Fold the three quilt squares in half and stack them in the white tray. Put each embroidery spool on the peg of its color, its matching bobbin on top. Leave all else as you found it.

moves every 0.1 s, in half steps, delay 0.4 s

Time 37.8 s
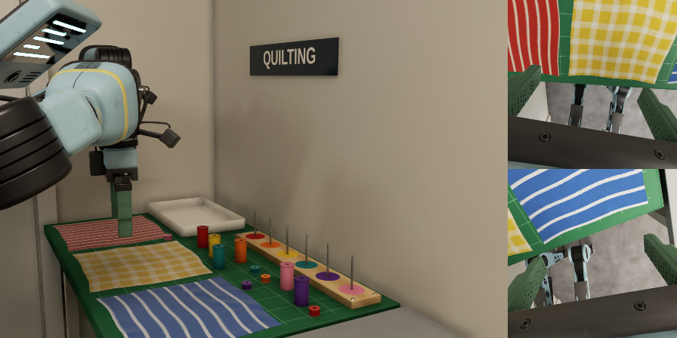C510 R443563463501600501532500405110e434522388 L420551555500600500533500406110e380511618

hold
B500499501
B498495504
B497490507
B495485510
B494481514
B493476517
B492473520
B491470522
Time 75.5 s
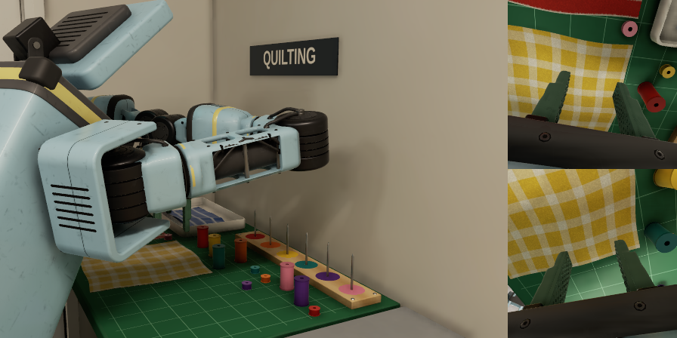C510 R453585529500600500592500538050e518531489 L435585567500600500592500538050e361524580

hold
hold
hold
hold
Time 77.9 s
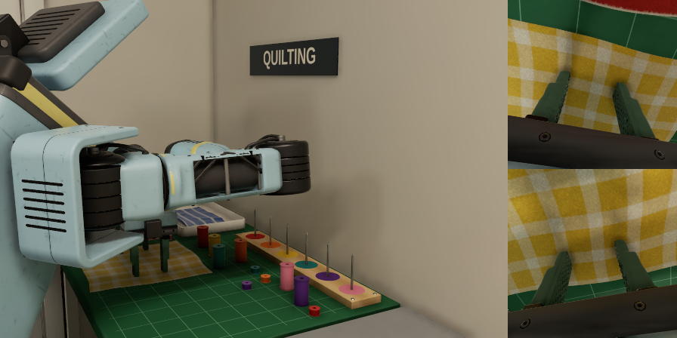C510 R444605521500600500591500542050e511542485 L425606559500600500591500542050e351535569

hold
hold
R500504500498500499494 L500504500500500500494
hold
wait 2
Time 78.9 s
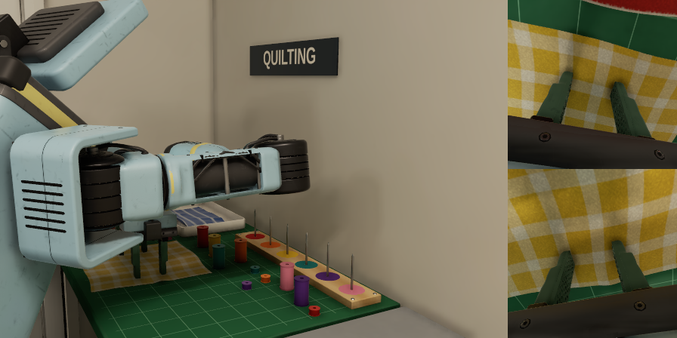C510 R444606521500600500591500542044e510542486 L425607559500600500591500542044e352536569

R502504501500500500494 L499504502501500498494
hold
L501504503500500500500
hold
R500504500500500500497 L502504501500500500497
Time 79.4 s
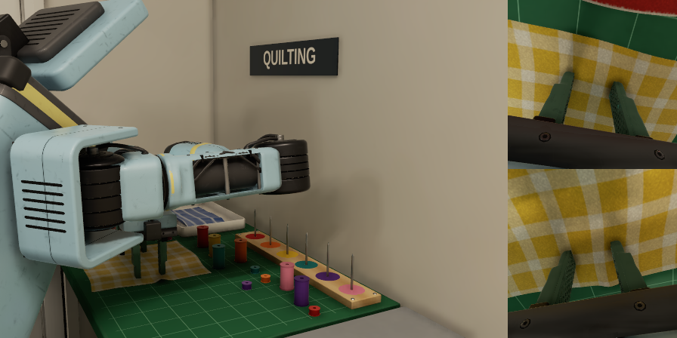C510 R443606521500600500591500542041e510542486 L425607559499600500591500542041e352536569

hold
hold
hold
R502504501498500499494 L501504503500500500494
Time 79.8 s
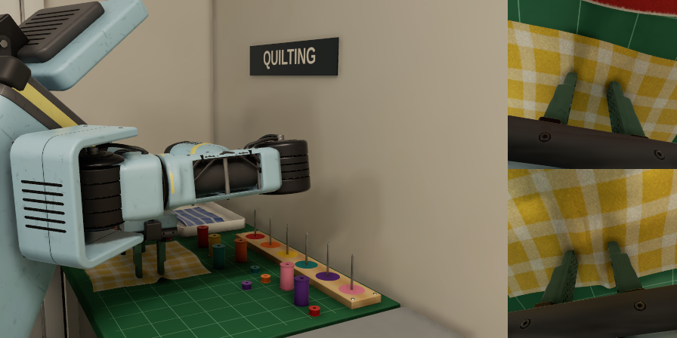C510 R444606521500600500591500542035e510542485 L425607559500600500591500542035e352536569

hold
hold
hold
R501504498500500500497 L500504500501500498497
hold
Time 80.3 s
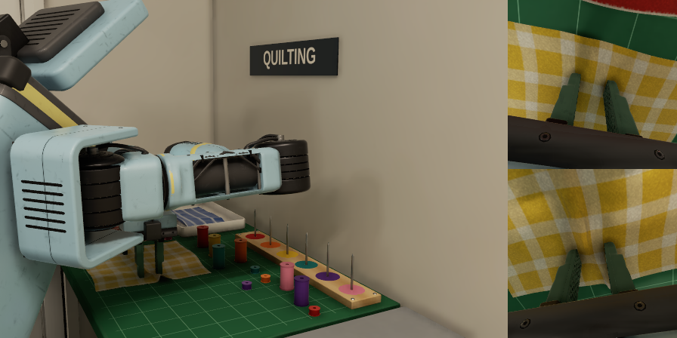C510 R443606521500600500591500542027e510542486 L425607559500600500591500542027e352536569

L500504500500500500500
hold
R502504501500500500494 L502504501500500500495
hold
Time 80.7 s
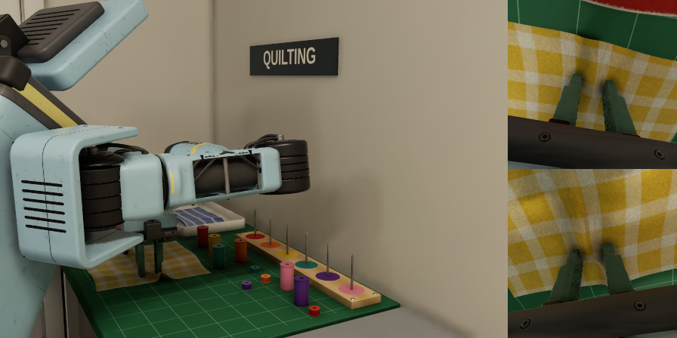C510 R443606521500600500591500542025e510542486 L425607559500600500591500542024e352536569

hold
hold
R500504500498500499496 L501504503500500500496
hold
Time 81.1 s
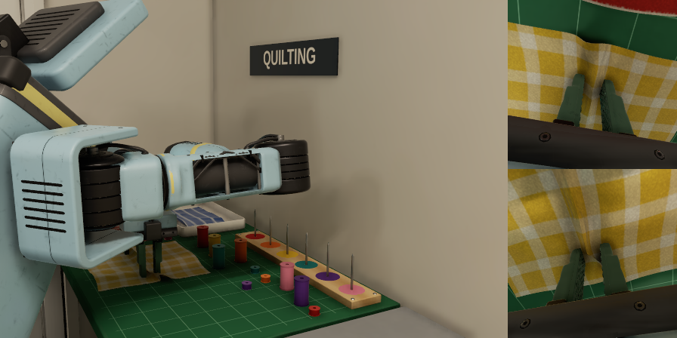C510 R444606521500600500591500542019e510542485 L425607559500600500591500542019e352536569

hold
hold
R503504499500500500496 L500504500500500500495
hold
hold
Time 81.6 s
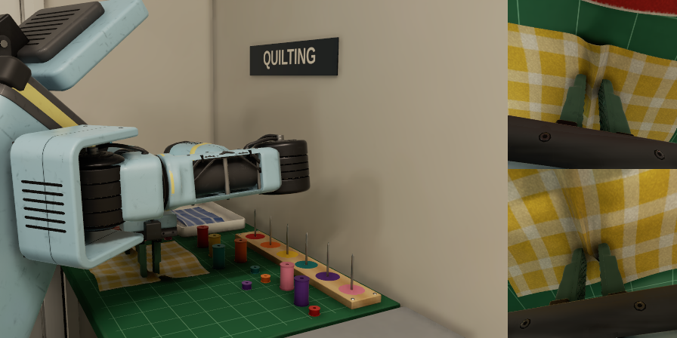C510 R443606521500600500591500542015e510542486 L425607559500600500591500542016e352536569

hold
R500504500500500500497 L499504502500500500497
R500504500500500500505
hold
hold
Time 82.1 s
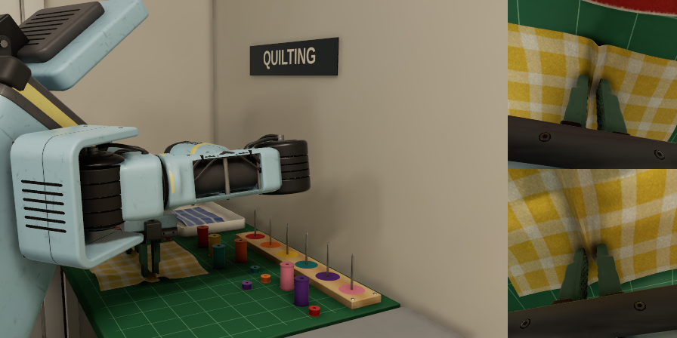C510 R444606521500600500591500542012e510542485 L425607559500600500591500542011e352536569

R501504498498500499505 L500504500500500500497
hold
L499504502500500500505
hold
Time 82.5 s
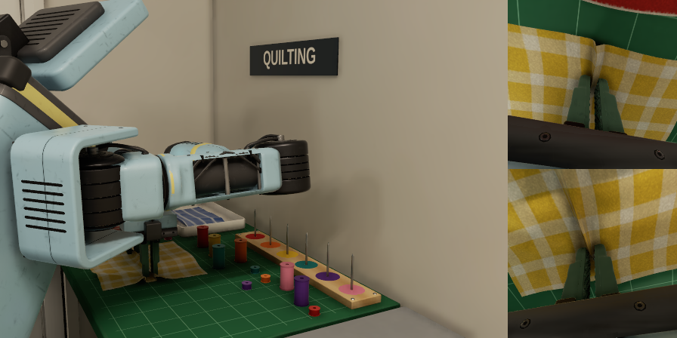C510 R444606521500600500591500542007e510542485 L425607559500600500591500542007e352536569

R501504498500500500490 L499504502500500500495
hold
hold
hold
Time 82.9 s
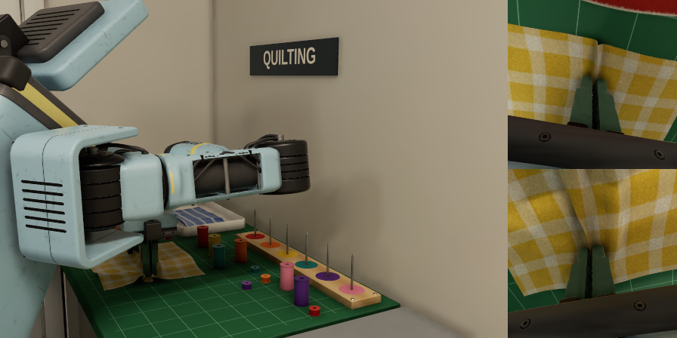C510 R443606521500600500591500542003e510542486 L425607559500600500591500542003e351536570

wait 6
R501496498 L499496502
R501488498 L499488502
R500478500 L499476502
R500470500 L500470500e497476498
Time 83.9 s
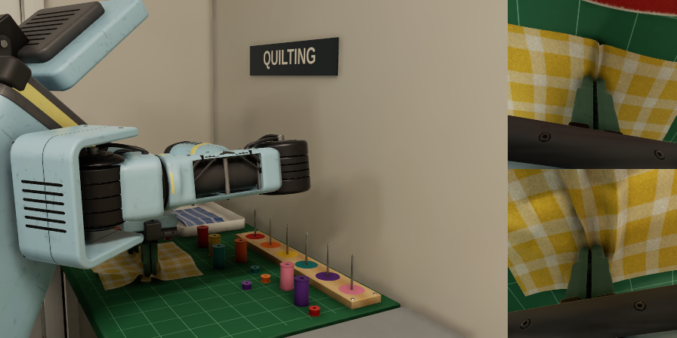C510 R443606521500600501591500542002e510542485 L425607559500600500591500542002e351536570

R500466500 L500466500
R501466498 L500466500
R501466498 L499466502
R500464500 L499464502
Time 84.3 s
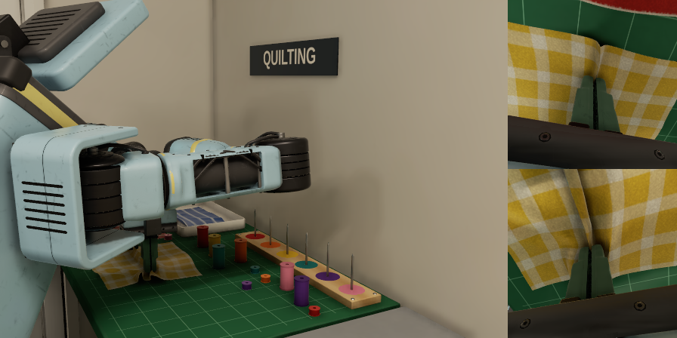C510 R444603522500600501591500542002e511541485 L425603559500600500591500542002e351534570

R500464500 L500464500
R500466500 L500466500
R500466500e499476497 L500466500
R500464500e499472497 L502464501
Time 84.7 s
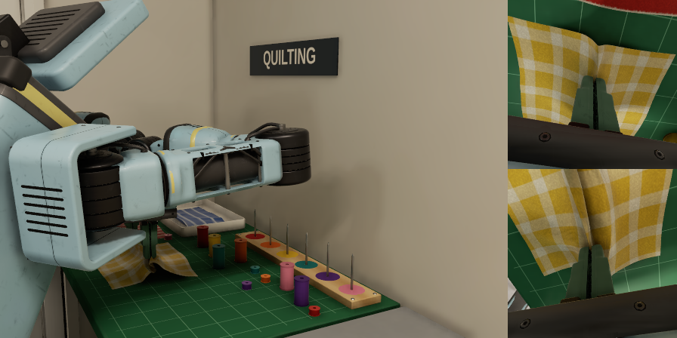C510 R444596521500600501591500542002e511537485 L425597559500600500591500542002e350530569

R500464500 L499464502
R500466500 L500466500
R500466500 L500466500
R500466500 L500466500
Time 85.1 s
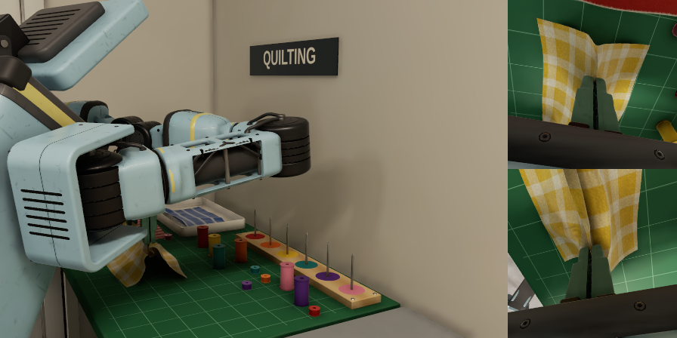C510 R444587521500600501591500542002e510533484 L425588559500600500591500542002e350526569

R500464500 L499464502
R500464500 L500464500
R498466499 L500466500e500476493
R500466500 L500466500
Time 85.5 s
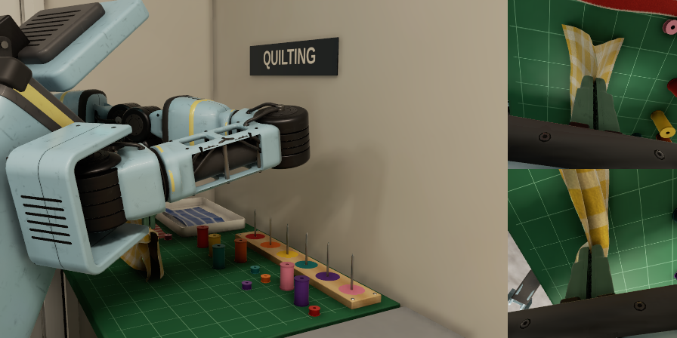C510 R444580521500600500591500542002e510528484 L425580559500600500591500542002e349523568

R500470500 L500470500
R500476500 L500476500
R500480500 L500480500
R500486500 L500486500
